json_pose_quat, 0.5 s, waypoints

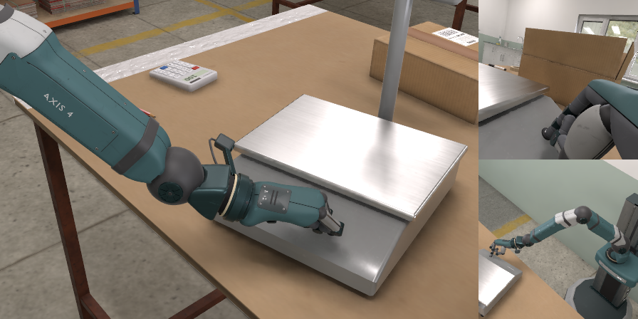R 631 -496 72, 62 -14 -77, 29 -87 39, 0, tips 21 44 80, 18 48 125, 6 44 75. Camera 136 -887 605, 54 63 -56, 76 -65 0
{"arm": {"position": [0.631, -0.496, 0.072], "rotation": [0.144, 0.918, 0.207, 0.307], "gripper": 0.000, "thumb": [0.021, 0.044, 0.080], "index": [0.018, 0.048, 0.125], "middle": [0.006, 0.044, 0.075]}}

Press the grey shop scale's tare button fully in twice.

{"arm": {"position": [0.635, -0.495, 0.067], "rotation": [0.145, 0.918, 0.206, 0.306], "index": [0.017, 0.048, 0.125]}}
